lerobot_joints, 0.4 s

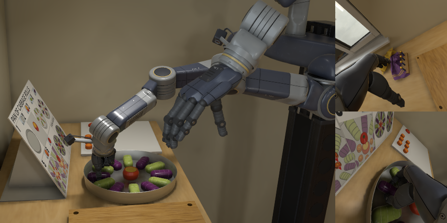R joints -2 79 -105 25 72 -99 134, 612 -181 22, 0 0 -100, -25 -97 0, 12, tips 15 28 123, 16 65 125, 7 45 63, -10 43 56, -22 42 51. L joints -7 105 61 66 -60 -101 -51, 580 380 386, 0 0 -100, -100 0 0, 96, tips 15 12 123, 21 -106 124, 4 -106 125, -13 -107 122, -28 -104 102. Torso joints 549. Base. Camera 945 1009 675, -41 -85 -32, -91 42 5
{"right_j1.pos": -2.1, "right_j2.pos": 79.1, "right_j3.pos": -105.1, "right_j4.pos": 25.1, "right_j5.pos": 72.2, "right_j6.pos": -99.2, "right_j7.pos": 133.7, "right_grip.pos": 13, "right_thumb_x.pos": 15.4, "right_thumb_y.pos": 28.2, "right_thumb_z.pos": 123.4, "right_index_x.pos": 15.7, "right_index_y.pos": 65.4, "right_index_z.pos": 124.9, "right_middle_x.pos": 6.6, "right_middle_y.pos": 45.1, "right_middle_z.pos": 62.6, "right_ring_x.pos": -9.9, "right_ring_y.pos": 42.7, "right_ring_z.pos": 55.7, "right_little_x.pos": -21.9, "right_little_y.pos": 41.8, "right_little_z.pos": 50.6, "left_j1.pos": -7.2, "left_j2.pos": 105.1, "left_j3.pos": 61.5, "left_j4.pos": 66.2, "left_j5.pos": -60.1, "left_j6.pos": -101.2, "left_j7.pos": -51.2, "left_grip.pos": 100, "left_thumb_x.pos": 15.1, "left_thumb_y.pos": 12.0, "left_thumb_z.pos": 123.1, "left_index_x.pos": 21.1, "left_index_y.pos": -105.7, "left_index_z.pos": 124.2, "left_middle_x.pos": 4.0, "left_middle_y.pos": -106.2, "left_middle_z.pos": 125.3, "left_ring_x.pos": -12.5, "left_ring_y.pos": -106.9, "left_ring_z.pos": 121.5, "left_little_x.pos": -28.1, "left_little_y.pos": -104.4, "left_little_z.pos": 102.2, "t1.pos": 549.4, "forward.pos": 0.0, "left.pos": 0.0, "turn_left.pos": 0.0}

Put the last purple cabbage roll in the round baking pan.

{"right_j1.pos": -1.7, "right_j2.pos": 79.2, "right_j3.pos": -105.2, "right_j4.pos": 25.8, "right_j5.pos": 72.2, "right_j6.pos": -99.1, "right_j7.pos": 133.9, "right_grip.pos": 0, "right_thumb_x.pos": 16.0, "right_thumb_y.pos": 36.9, "right_thumb_z.pos": 121.1, "right_index_x.pos": 16.1, "right_index_y.pos": 55.8, "right_index_z.pos": 122.1, "right_middle_x.pos": 6.6, "right_middle_y.pos": 45.1, "right_middle_z.pos": 62.5, "right_ring_x.pos": -10.0, "right_ring_y.pos": 43.0, "right_ring_z.pos": 55.6, "right_little_x.pos": -21.6, "right_little_y.pos": 41.8, "right_little_z.pos": 50.5, "left_j1.pos": -7.2, "left_j2.pos": 105.1, "left_j3.pos": 61.5, "left_j4.pos": 66.2, "left_j5.pos": -60.1, "left_j6.pos": -101.2, "left_j7.pos": -51.2, "left_grip.pos": 100, "left_thumb_x.pos": 15.1, "left_thumb_y.pos": 12.0, "left_thumb_z.pos": 123.1, "left_index_x.pos": 21.1, "left_index_y.pos": -105.7, "left_index_z.pos": 124.2, "left_middle_x.pos": 4.0, "left_middle_y.pos": -106.2, "left_middle_z.pos": 125.3, "left_ring_x.pos": -12.5, "left_ring_y.pos": -106.9, "left_ring_z.pos": 121.5, "left_little_x.pos": -28.1, "left_little_y.pos": -104.4, "left_little_z.pos": 102.2, "t1.pos": 549.4, "forward.pos": 0.0, "left.pos": 0.0, "turn_left.pos": 0.0}
